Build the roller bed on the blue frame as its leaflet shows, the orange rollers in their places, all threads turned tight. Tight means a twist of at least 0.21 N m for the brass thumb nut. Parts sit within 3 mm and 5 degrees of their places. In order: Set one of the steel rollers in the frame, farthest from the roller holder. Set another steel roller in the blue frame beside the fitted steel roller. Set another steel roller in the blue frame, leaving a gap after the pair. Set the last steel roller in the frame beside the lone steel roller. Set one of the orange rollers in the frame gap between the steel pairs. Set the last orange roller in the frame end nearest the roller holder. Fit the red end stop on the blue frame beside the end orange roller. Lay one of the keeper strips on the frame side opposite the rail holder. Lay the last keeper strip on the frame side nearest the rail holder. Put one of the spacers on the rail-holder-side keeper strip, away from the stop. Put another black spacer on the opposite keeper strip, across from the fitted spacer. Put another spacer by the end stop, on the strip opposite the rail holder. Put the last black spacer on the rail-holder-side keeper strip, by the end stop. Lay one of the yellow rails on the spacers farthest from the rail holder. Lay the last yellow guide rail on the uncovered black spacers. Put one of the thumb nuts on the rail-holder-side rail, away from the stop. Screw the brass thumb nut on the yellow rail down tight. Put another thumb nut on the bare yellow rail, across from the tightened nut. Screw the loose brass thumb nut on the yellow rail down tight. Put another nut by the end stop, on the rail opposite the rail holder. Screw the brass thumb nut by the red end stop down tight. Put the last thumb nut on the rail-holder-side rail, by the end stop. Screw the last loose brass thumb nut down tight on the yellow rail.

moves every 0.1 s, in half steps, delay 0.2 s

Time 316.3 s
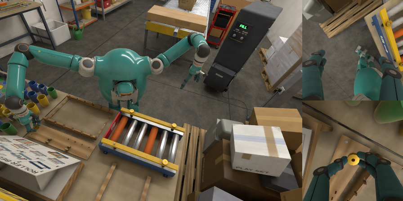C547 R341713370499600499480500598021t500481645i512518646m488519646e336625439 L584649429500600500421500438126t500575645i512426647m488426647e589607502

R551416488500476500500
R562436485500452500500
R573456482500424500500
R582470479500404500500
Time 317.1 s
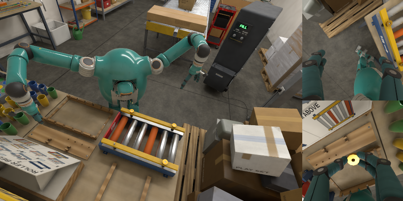C547 R369688363500600499415500552021t500481645i512518646m488519646e338626428 L584649429500600500421500438126t500575645i512426647m488426647e589607502

R621500470500396500500e540510405
R623498468500394500500
R623496468500394500500
R621500470500394500500
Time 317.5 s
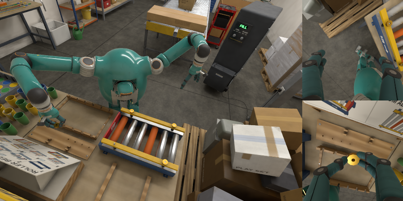C547 R395688357500600500403500476021t500481645i512518646m488519646e346628408 L584649429500600500421500438126t500575645i512426647m488426647e589607502

R621500470500396500500
R623500468500394500500e584508414
R623498468501394499500
R623498468499394499500
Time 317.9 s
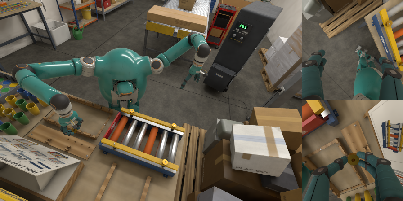C547 R421688350499600500448500415021t500481645i512518646m488519646e362631388 L584649429500600500421500438126t500575645i512426647m488426647e589607502

R621500470499394499500
R621500470500394500500
R618500470500396500500
R610500473499404499500e604506467
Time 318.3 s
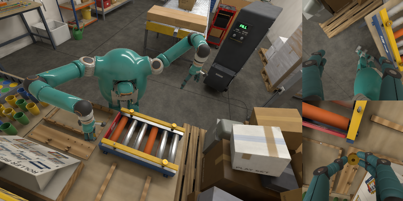C547 R447688344500600500523500403021t500481645i512518646m488519646e384635374 L584649429500600500421500438126t500575645i512426647m488426647e589607502

R579502482499430499500
R544504489500458500500
R517506494500480500500
R504502499
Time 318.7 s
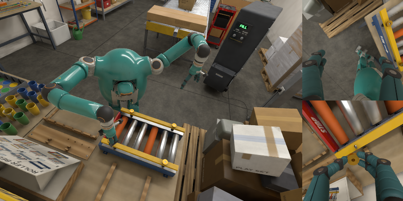C547 R468688339500600501574500433021t500481645i512518646m488519646e401636369 L584649429500600500421500438126t500575645i512426647m488426647e589607502

R500500500499500499500
hold
hold
hold
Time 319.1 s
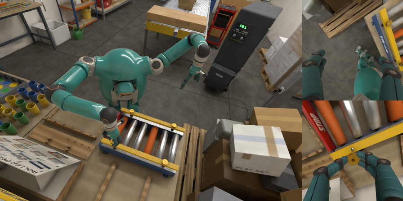C547 R469689338500600500578500437021t500481645i512518646m488519646e402636369 L584649429500600500421500438126t500575645i512426647m488426647e589607502

hold
R501502501
R501506504
R501510504
R501512504
R503512506
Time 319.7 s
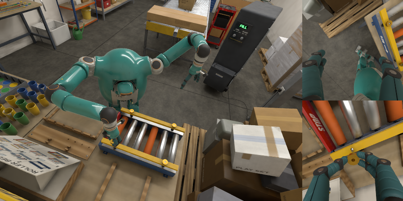C547 R469689339500600500578500437021t500481645i512518646m488519646e402637369 L584649429500600500421500438126t500575645i512426647m488426647e589607502

R504510504
R503510503
R501510504
R501510504
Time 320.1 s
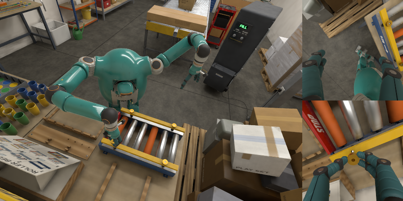C547 R470692340500600500578500437021t500481645i512518646m488519646e402638369 L584649429500600500421500438126t500575645i512426647m488426647e589607502

R501510501
R501512501
R501512501
R500510500
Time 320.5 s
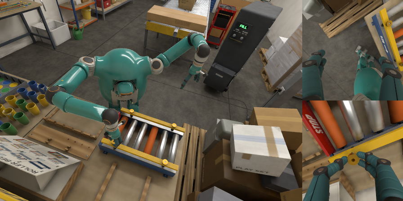C547 R470694340500600500578500437021t500481645i512518646m488519646e402639369 L584649429500600500421500438126t500575645i512426647m488426647e589607502

R500510500
R500512500
R500510500
hold
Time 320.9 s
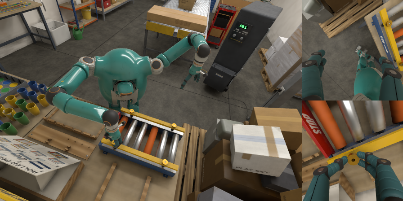C547 R470697341500600500578500437021t500481645i512518646m488519646e402640369 L584649429500600500421500438126t500575645i512426647m488426647e589607502

hold
R501502499500548500500t500510497i500493498m500491497
R503502497500596500500t500516494i500488496m500486495
R503500497500616500500t500519492i500486495m500484494
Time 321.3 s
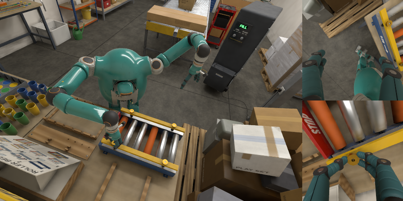C547 R470697340500600500575500434020t500481645i512517646m488519646e402641369 L584649429500600500421500438126t500575645i512426647m488426647e589607502

R501500499500618500500t500520492
R501500499499620499500t500519492i500488496m500486495e501488501
R500500497499620499500i500489496
R500500497499618499500t500518492m500487495
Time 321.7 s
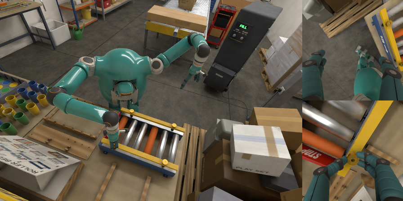C547 R470697340500600500501500400019t500481645i512516646m488518646e402639369 L584649429500600500421500438126t500575645i512426647m488426647e589607502

R500500497500618500500
R500500497500618500500t500517493
R499500499500618500500
R499500499500620500500
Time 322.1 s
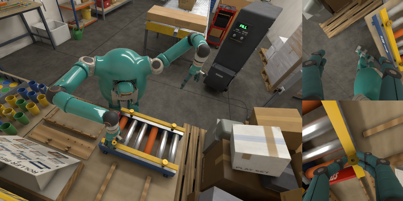C547 R470698340500600500424500435019t500481645i512516646m488518646e402638369 L584649429500600500421500438126t500575645i512426647m488426647e589607502

R499500499500620500500e501486501
R500500500499618501500
R500500500497618500500
R500500500499618499500
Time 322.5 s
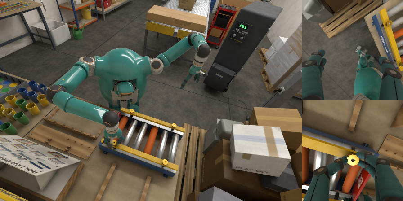C547 R470698340500600501401500516019t500481645i512516646m488518646e403636369 L584649429500600500421500438126t500575645i512426647m488426647e589607502

R500500500500620500500
R500500500500618500500
R500500500500618500500
R500500500499618499500e500484503
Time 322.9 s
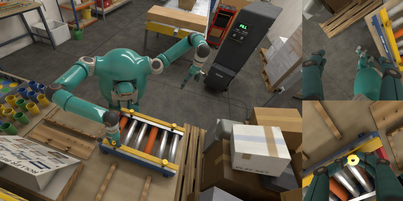C547 R470698340500600500448500586019t500481645i512516646m488518646e403634369 L584649429500600500421500438126t500575645i512426647m488426647e589607502

R500500500499618499500
R500498500499618499500
R500500500500618500500
R503500500500618500500
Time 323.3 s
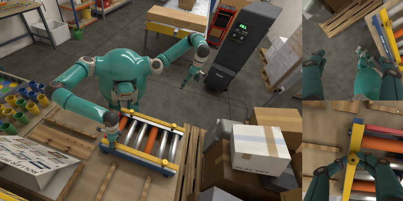C547 R470698340500600500532500595019t500481645i512516646m488518646e403631370 L584649429500600500421500438126t500575645i512426647m488426647e589607502

R503500500500618500500t500513495i500492497m500490497
R501500499499618499500t500505498i500497499m500497499
R501500499499604499500t500499500i500501500m500501500
R501500499500522500500t500498500i500502500m500502500
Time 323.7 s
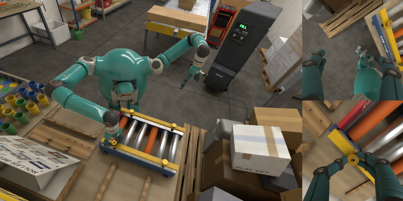C547 R470698340500600500593500537019t500481645i512516646m488518646e403629370 L584649429500600500421500438126t500575645i512426647m488426647e589607502

R501500499500432500500t500497500i500503500m500503500e500502500
R501500499500388500500t500497500i500504500m500504500
R500498500500378500500t500496500i500506500m500505500
R499502501501378501500t500497500
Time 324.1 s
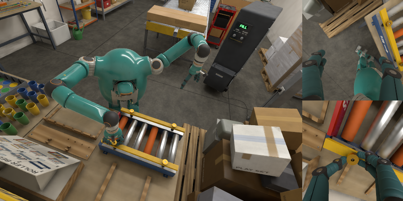C547 R470698340500600500592500540026t500477645i512519646m488520646e403629371 L584649429500600500421500438126t500575645i512426647m488426647e589607502

R500500500501378501500
R500500500500380500500
R500500500500378500500
R500500500501378501500
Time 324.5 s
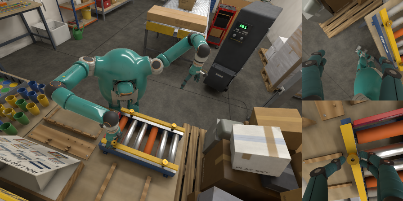C547 R471697340500600500526500597033t500474645i512524646m488524646e403633370 L584649429500600500421500438126t500575645i512426647m488426647e589607502

R500500500501378501500e501504499
R500500500500378500500
R500498500500378500500
R500500500500378500500
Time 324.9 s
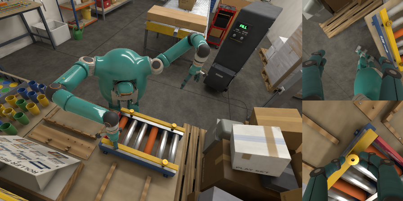C547 R470698340500600501441500581034t500474645i512525646m488524646e403634369 L584649429500600500421500438126t500575645i512426647m488426647e589607502

R501500501500378500500
R501500501500380500500
R500500500501380501500
R500500500501378501500
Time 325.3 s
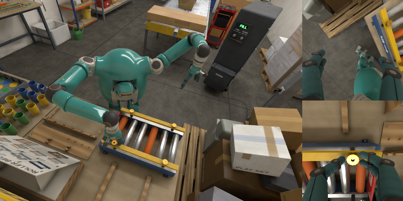C547 R470697340500600500400500505034t500474645i512525646m488525646e402637369 L584649429500600500421500438126t500575645i512426647m488426647e589607502

R500500500500378500500e500502500
R500500500500378500500
R500500500500380500500
R500502500501378501500
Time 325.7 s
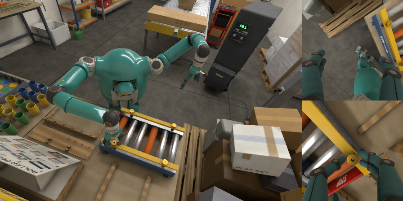C547 R470697340500600500433500426034t500474645i512525646m488525646e402638369 L584649429500600500421500438126t500575645i512426647m488426647e589607502

R499500499501378501500t500504500i500497500m500497500
R500498500500378500500t500505500i500496500m500496500
R500500500500378500500
R500500500501378501500t500502500i500496500m500496500
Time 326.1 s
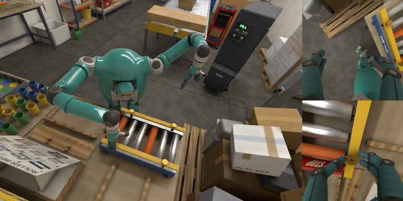C547 R470697340500600500516500401031t500475645i512524646m488524646e402640369 L584649429500600500421500438126t500575645i512426647m488426647e589607502

R500500500501396501500t500499500i500496501m500496501e500500500
R501500499500478500500t500499500
R500500500499566499500t500507498i500497499m500497499
R500500500500612500500t500519493i500489495m500489495
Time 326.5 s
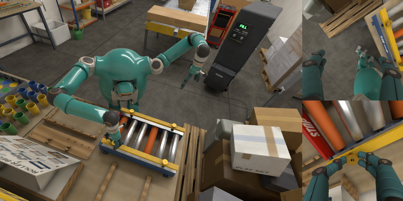C547 R470697340500600500580500440025t500477646i512519647m488519647e402641369 L584649429500600500421500438126t500575645i512426647m488426647e589607502

R500500500500620500500t500529487i500482492m500482492
R501498499499622499500i500482492m500482492
R500498497499622499500i500482493m500482493
R500498497499622499500t500524489i500483493m500483493e500486503
